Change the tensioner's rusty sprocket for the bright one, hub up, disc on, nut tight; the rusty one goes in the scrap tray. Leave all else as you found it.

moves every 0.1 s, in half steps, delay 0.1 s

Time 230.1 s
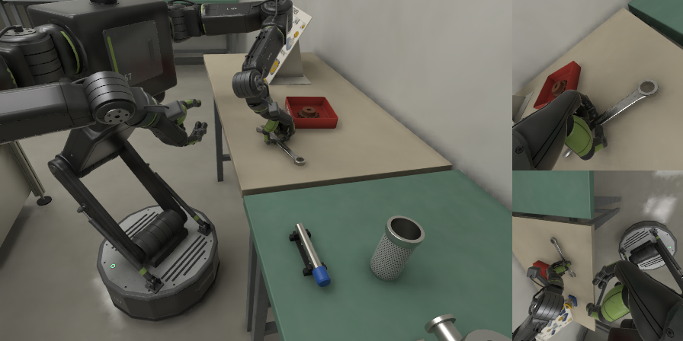C538 R469579401541504591509599492036t515521624i524572625m506572625r490540566l478539560e378553327 L521621440499600499412499452006t518469606i518439608m507456566r490460559l479460554e516543496

L500484502
L500478502t500499498i501504498m500499499r499498499l500499499
L498474502
L498456502
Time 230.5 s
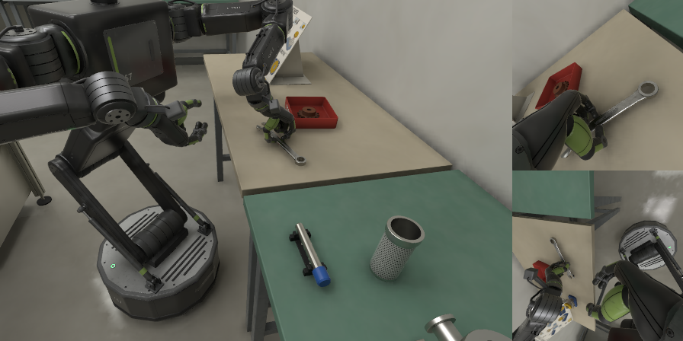C538 R469579401540504591509599492036t515521624i524572625m506572625r490540566l478539560e378553327 L521618440499600500412499452007t518469606i518439608m507456564r490458557l478459552e516541496

L498438502t499498499i500505498m500500501r500500501l501501501
L500428502e492458510
L500428502
L502428504
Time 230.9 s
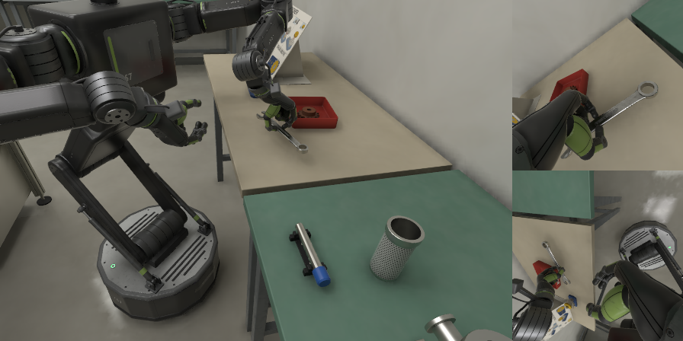C538 R469579401540504591509599492036t515521624i524572625m506572625r490540566l478539560e378553327 L521606440499600499412499452007t518469607i518440608m507455565r490458558l479459552e514533499

L506432508e488456516
L524440520498502500500e484450532
L544452534498506498500t501497497m500500499r500499499l500499499e486466552
L560472548498508498500e492492566
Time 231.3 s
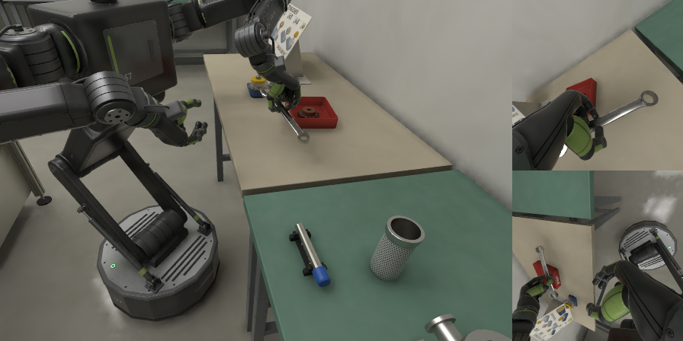C538 R469579401540504591509599492036t515521624i524572625m506572625r490540566l478539560e378553327 L525593442499600499412499453006t517469607i518440607m507455565r490458558l479459553e512525506

L568490556498508500500e494508572
L572500558496508500500e494520572
L574502558496508498500e494530570
L574500558498508496500e492528564
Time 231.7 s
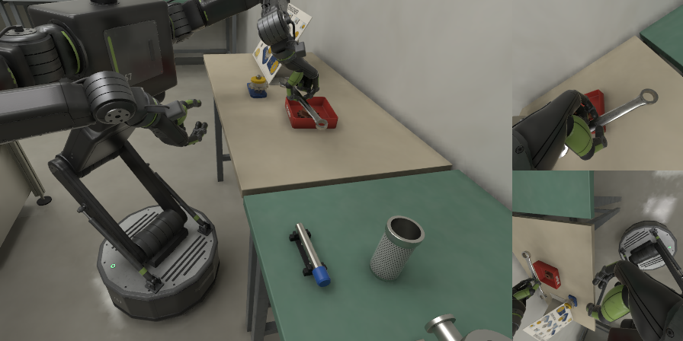C538 R469579401540504591509599492036t515521624i524572625m506572625r490540566l478539560e378553327 L539591454499600497409498458006t518469607i518440607m507455564r490457557l478458552e510529522

L572498556498508496500e488520558
L570500556496508498500m500499499r500499499l500500499e488520548
L572500556496508498500e486518548
L572502558496508498500e488518538
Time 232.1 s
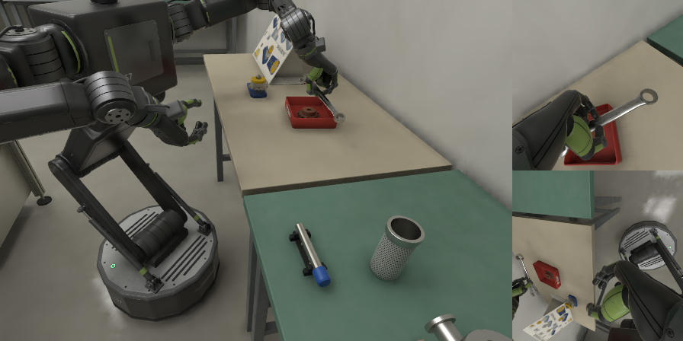C538 R469579401540504591509599492036t515521624i524572625m506572625r490540566l478539560e378553327 L555592466500600495407498464007t518469607i518440607m507455563r490457556l478458551e508533533

L572500556498508498500
L572500556498508498500
L570498554496508498500
L570498556496508496500
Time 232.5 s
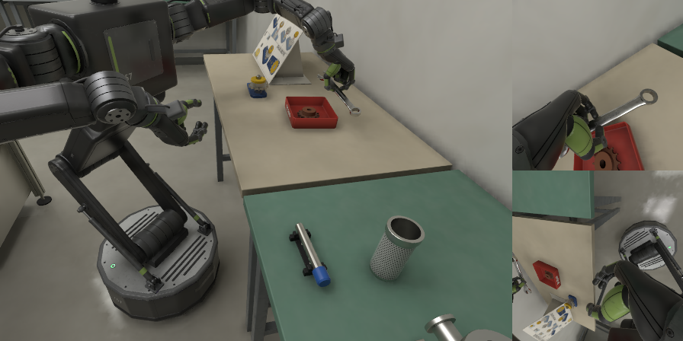C538 R469579401541504591509599492036t515521624i524572625m506572625r490540566l478539560e378553327 L571593478500600494405498470007t518469607i518440607m507455563r490456556l478458551e506537539

L570500556496508496500e498508508
L572500554496508498500
L570498554496508498500
L570504552498508498500
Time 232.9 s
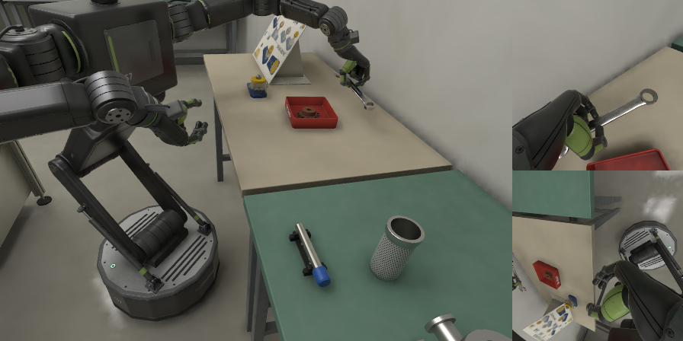C538 R469579402541504591509599492036t515521624i524572625m506572625r490540566l478539560e378553327 L587593490500600491403498476007t518469607i518440607m507455563r490456556l478458551e506539540

L568514550498508496500
L552526536
L534538524498502498500
L518546510
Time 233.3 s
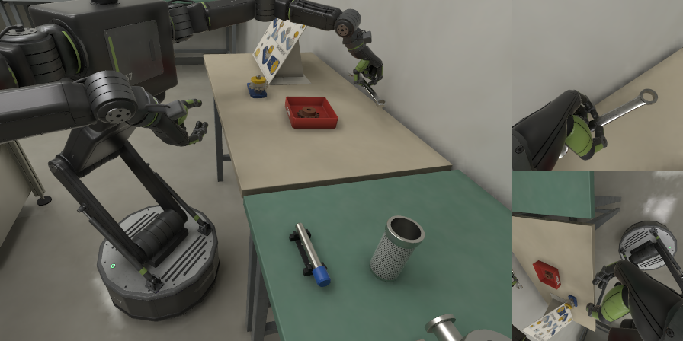C538 R469579402541504591509599492036t515521624i524572625m506572625r490540566l478539560e378553327 L600598500500600490402498481007t518469607i518440607m507455563r490456556l478458551e508544536

L510548504e508516486
L506550500
L504550500
L502544500
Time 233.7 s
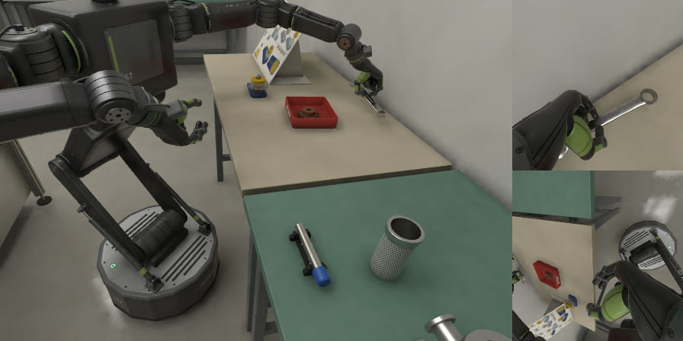C538 R469579402540504591509599492036t515521624i524572625m506572625r490540566l478539560e378553327 L603610501500599490402498481007t518469607i518440607m507455563r490456556l478458551e510548533

L500536500
L500526500
L498522500
L498518500t499497496i501503499
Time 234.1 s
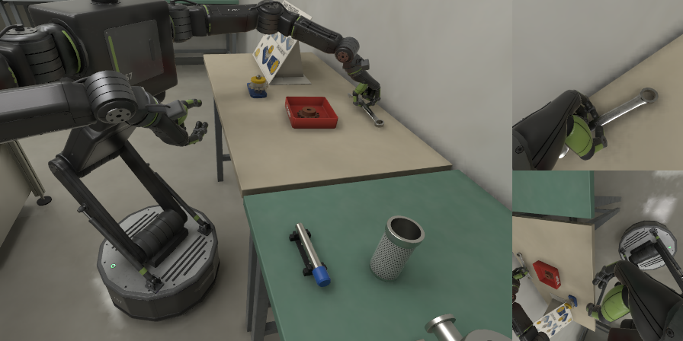C538 R469579402540504591509599492036t515521624i524572625m506572625r490540566l478539560e378553327 L604618501501599490402499481007t518469607i518440607m507455563r490456556l478458551e511552532

L496516500
L496508500
hold
L498500500
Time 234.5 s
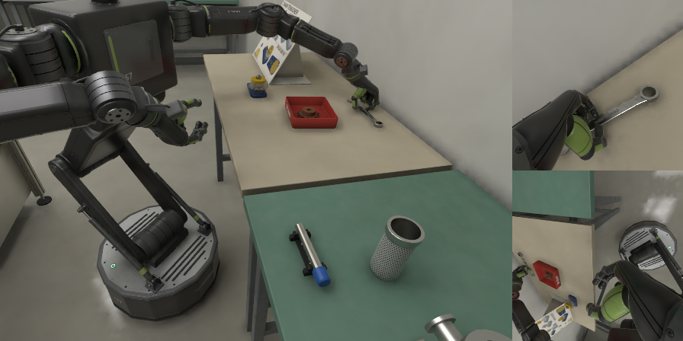C538 R469579401540504591509599492036t515521624i524572625m506572625r490540566l478539560e378553327 L604621501501599489402499481007t518468605i518438609m507455563r490456556l478458551e511553531

hold
Lt499498499
Lt499499499i500504498
Lt500499500i500502500
Lt500501500i500499500
Lt500504501i500497500
Lt500506501i500495499
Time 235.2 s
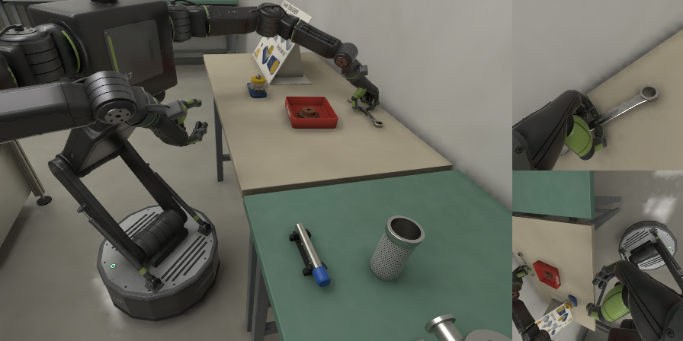C538 R469579401540504591509599492036t515521624i524572625m506572625r490540566l478539560e378553327 L604621501501599490402499481008t517469606i518437609m507455563r490456556l478458551e511553531

Lt499509500i499490499m500501505r500502503l501501504
Lt499506500m500502507r500501503l500501503
Li499496500m500502507r500501505l501502506
L498492500m500500506r500501503l500501503
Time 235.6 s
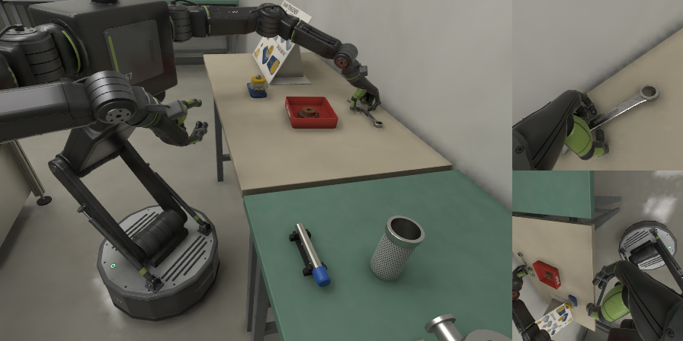C538 R469579402540504591509599492036t515521624i524572625m506572625r490540566l478539560e378553327 L604621501501599490402499481021t517478606i517428608m507456569r490458559l478459554e511553531

L498472500r500503504l500500503
L498450500m499500503r500502504l500500502
L494438500e496470508
L490436498t500505501i499494500m500500501
